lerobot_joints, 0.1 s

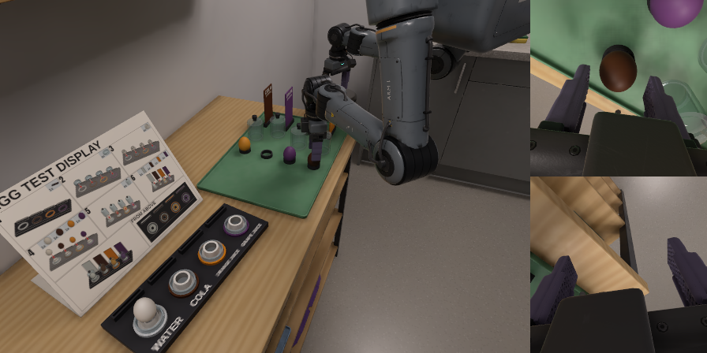R joints 17 -3 -11 80 -1 -97 12, 523 -148 92, 0 0 -100, 0 -100 0, 94. L joints -25 6 -13 120 -4 -94 73, 275 181 66, 0 0 -100, 82 -57 0, 57. Torso joints 607. Base. Camera -367 797 680, 65 -43 -63, -58 -81 -4
{"right_j1.pos": 16.9, "right_j2.pos": -3.4, "right_j3.pos": -10.8, "right_j4.pos": 80.1, "right_j5.pos": -0.8, "right_j6.pos": -97.4, "right_j7.pos": 12.2, "right_grip.pos": 100, "left_j1.pos": -25.0, "left_j2.pos": 5.9, "left_j3.pos": -12.8, "left_j4.pos": 119.7, "left_j5.pos": -4.0, "left_j6.pos": -94.1, "left_j7.pos": 73.4, "left_grip.pos": 60, "t1.pos": 606.5, "forward.pos": 0.0, "left.pos": 0.0, "turn_left.pos": 0.0}

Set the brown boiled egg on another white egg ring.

{"right_j1.pos": 16.9, "right_j2.pos": -3.4, "right_j3.pos": -10.8, "right_j4.pos": 80.1, "right_j5.pos": -0.8, "right_j6.pos": -97.4, "right_j7.pos": 12.2, "right_grip.pos": 100, "left_j1.pos": -24.8, "left_j2.pos": 6.2, "left_j3.pos": -12.9, "left_j4.pos": 115.9, "left_j5.pos": -3.8, "left_j6.pos": -90.4, "left_j7.pos": 73.4, "left_grip.pos": 60, "t1.pos": 606.6, "forward.pos": -0.2, "left.pos": 0.1, "turn_left.pos": 0.0}
